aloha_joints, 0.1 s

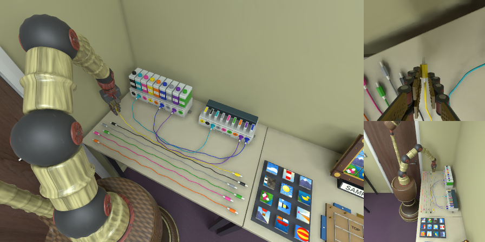R joints -37 26 31 87 6 31 -38, 508 377 893, 2 9 -100, 94 -35 -1, 13. Torso joints 264. Base. Camera 60 -253 1708, 54 25 -80, 44 -90 2
[-0.641, 0.453, 0.539, 1.526, 0.113, 0.548, -0.666, 0.10, 0.264, 0.000, 0.000, 0.000]

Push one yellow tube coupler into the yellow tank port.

[-0.609, 0.446, 0.532, 1.529, 0.088, 0.548, -0.501, 0.00, 0.264, 0.000, 0.000, 0.000]
